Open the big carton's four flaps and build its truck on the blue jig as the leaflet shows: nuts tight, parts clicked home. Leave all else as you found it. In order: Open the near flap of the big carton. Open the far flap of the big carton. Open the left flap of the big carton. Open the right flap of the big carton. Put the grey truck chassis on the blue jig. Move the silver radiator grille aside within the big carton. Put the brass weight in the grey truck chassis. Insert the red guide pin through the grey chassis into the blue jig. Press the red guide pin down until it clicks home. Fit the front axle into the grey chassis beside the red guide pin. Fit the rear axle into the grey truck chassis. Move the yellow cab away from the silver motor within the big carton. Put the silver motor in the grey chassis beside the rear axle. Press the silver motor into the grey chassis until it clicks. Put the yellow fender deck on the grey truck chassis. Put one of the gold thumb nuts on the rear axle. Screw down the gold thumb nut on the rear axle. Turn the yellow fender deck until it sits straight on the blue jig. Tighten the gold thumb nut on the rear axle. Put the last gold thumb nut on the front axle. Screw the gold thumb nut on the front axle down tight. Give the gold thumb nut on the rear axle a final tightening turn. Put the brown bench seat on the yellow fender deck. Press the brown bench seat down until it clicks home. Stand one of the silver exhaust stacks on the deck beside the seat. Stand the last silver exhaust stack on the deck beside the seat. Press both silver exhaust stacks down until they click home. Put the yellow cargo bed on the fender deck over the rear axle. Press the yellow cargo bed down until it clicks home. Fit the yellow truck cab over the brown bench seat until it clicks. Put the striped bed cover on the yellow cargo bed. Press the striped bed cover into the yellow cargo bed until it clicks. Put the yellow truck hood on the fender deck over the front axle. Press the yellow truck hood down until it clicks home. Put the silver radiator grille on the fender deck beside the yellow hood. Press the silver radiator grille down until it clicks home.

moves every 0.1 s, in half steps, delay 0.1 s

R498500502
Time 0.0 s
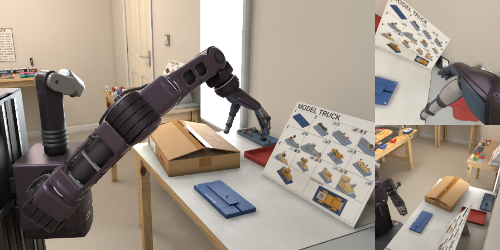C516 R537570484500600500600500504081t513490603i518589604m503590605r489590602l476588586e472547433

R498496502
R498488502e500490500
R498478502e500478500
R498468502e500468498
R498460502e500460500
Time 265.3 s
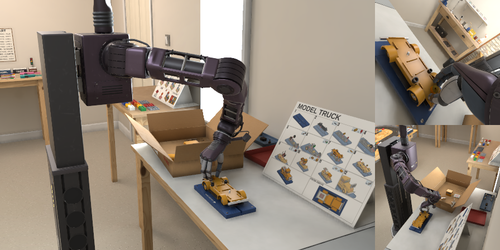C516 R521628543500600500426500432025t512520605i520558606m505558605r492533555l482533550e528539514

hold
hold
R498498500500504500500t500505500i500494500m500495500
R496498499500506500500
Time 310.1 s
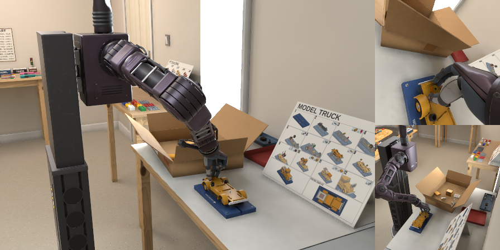C516 R521628543500600500550500586025t513521604i520558605m505559605r492534556l482533550e497546469

hold
Rt500505500i500496501m500494500
R500504500i500496500
Rt500505500i500496500m500494500
Rt500505500i500494500m500494500
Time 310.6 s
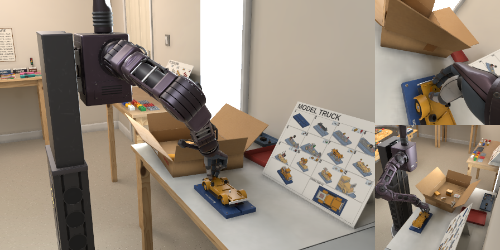C516 R521628543501600500550500586018t513524605i520556606m505554606r492534556l482533550e497546469

Rt500499500m500494500
Rt500499500i500494500m500494500
R498506500498500502500i500492499m500499499
Ri500491499
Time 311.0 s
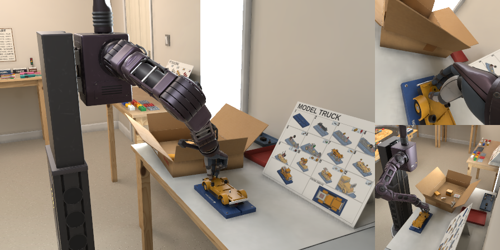C516 R521628543501600500550499586015t513523605i520553606m505549607r492534556l482533550e497546469

Ri500492499
Ri500493499
Rt500511497i499495498m500495498r500500499
Rt503528489i497487494m499487494r500500498l500500498
Rt505541477i495480489m498480488r500500497l501500498
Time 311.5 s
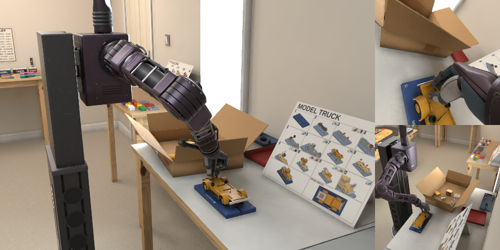C516 R521628544500600500550500587012t513524605i521546606m505550605r492534556l482533550e497546470

R498504498t506542473i494478487m498478486
Ri494481489m498476485r500500498l501501498
Rt505539475r500500498
Rm498475484r500500498l500500498
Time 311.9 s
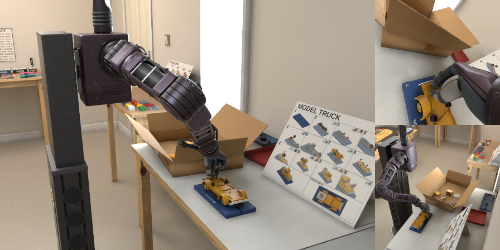C516 R520628543500600500550500587005t514529603i520543604m505550605r492534553l483533548e497546469

Ri495483490m498474484r500500498l500500498
hold
Rr500500498l500500498
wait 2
R500504498500524500500i495483491m498474483r500501498l500501499
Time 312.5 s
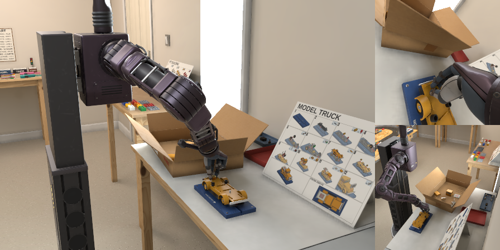C516 R520628543500600500550500587004t514529603i520542604m505550605r492534549l482533544e497546469

R500506498500548500500e496514501
R502504500500564500500
R502504500500570500500
R502504500500572500500
